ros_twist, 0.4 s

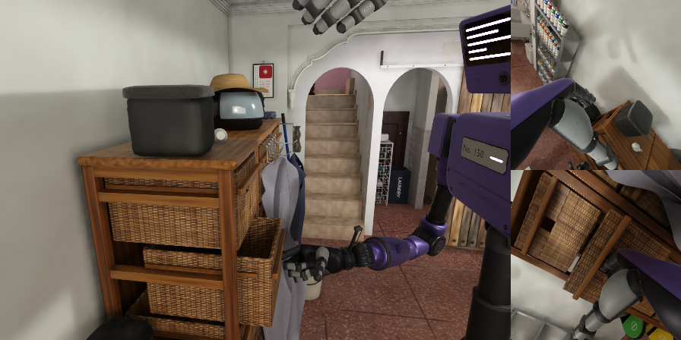R 725 77 171, 46 89 7, 89 -45 -9, 123, tips 26 -19 216, 27 184 217, 11 76 130, -18 70 115, -37 69 104. L 640 369 993, 59 -65 -48, -52 -76 39, 168, tips 26 18 216, 37 -182 218, 7 -183 219, -22 -184 213, -49 -181 180. Camera 678 1065 802, 17 -95 -25, -98 -18 -1

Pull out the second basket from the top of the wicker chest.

right_twist: {linear: {x: -0.217, y: -0.002, z: 0.001}, angular: {x: 0.00, y: 0.00, z: 0.00}}
right_gripper: {position: 0.118}
right_thumb: {thumb_x: 0.000, thumb_y: 0.000, thumb_z: 0.000}
right_index: {index_x: 0.000, index_y: -0.004, index_z: 0.001}
right_middle: {middle_x: 0.000, middle_y: 0.000, middle_z: 0.000}
right_ring: {ring_x: 0.000, ring_y: 0.000, ring_z: 0.000}
right_little: {little_x: 0.000, little_y: 0.000, little_z: 0.000}
left_twist: {linear: {x: 0.000, y: 0.000, z: 0.000}, angular: {x: 0.00, y: 0.00, z: 0.00}}
left_gripper: {position: 0.168}
left_thumb: {thumb_x: 0.000, thumb_y: 0.000, thumb_z: 0.000}
left_index: {index_x: 0.000, index_y: 0.000, index_z: 0.000}
left_middle: {middle_x: 0.000, middle_y: 0.000, middle_z: 0.000}
left_ring: {ring_x: 0.000, ring_y: 0.000, ring_z: 0.000}
left_little: {little_x: 0.000, little_y: 0.000, little_z: 0.000}
